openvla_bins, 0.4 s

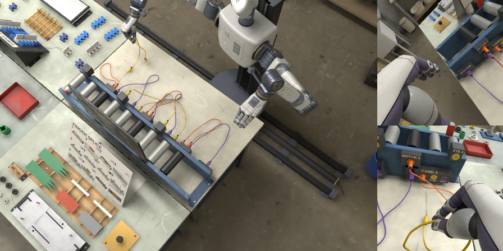R -306 -472 2000, 21 66 73, -88 45 -16, 0, tips 14 43 125, 18 52 126, 7 45 62, -10 43 56, -22 42 51. L 254 -53 1594, 3 38 93, 76 -62 22, 96, tips 15 12 123, 21 -106 124, 4 -106 125, -13 -107 122, -28 -104 102. Base. Camera 1880, -3 -38 -93

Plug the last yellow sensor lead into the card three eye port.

143 111 175 139 123 131 0 128 128 128 128 128 128 128 128 128 128 128 128 128 128 128 128 128 128 128 128 128 255 128 128 128 128 128 128 128 128 128 128 128 128 128 128 128 128 128 128
